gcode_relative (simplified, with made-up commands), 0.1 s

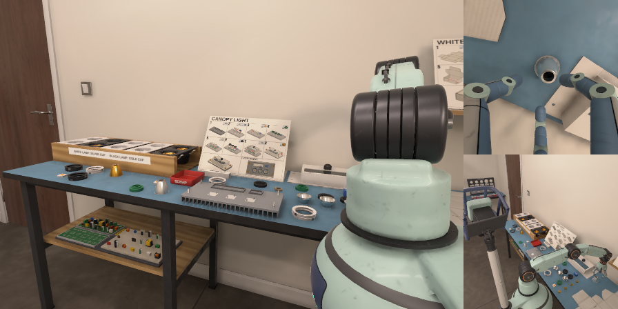R -229 -666 884, -2 1 -100, 100 -3 -2, 62, tips 0 -39 146, 34 20 146, -34 19 147. Base. Camera 111 452 1150, 28 -93 -22, -96 -29 3

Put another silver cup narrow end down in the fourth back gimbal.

G91 G1 X1.8 Y3.7 Z-3.1 A0.0 B0.0 C0.0 S61.9
